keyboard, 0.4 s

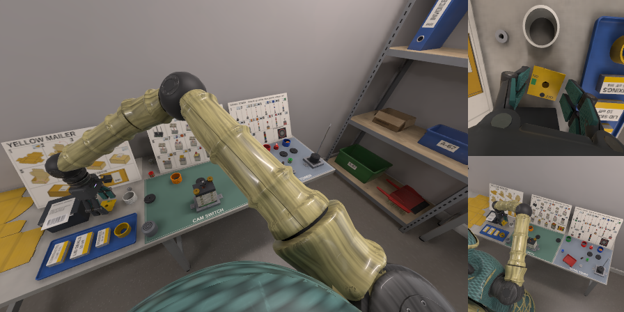R -554 594 363, 0 100 0, 18 0 -98, 68. Base. Camera 636, 0 66 75, 100 0 0

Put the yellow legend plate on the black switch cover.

> a1 f5 x22
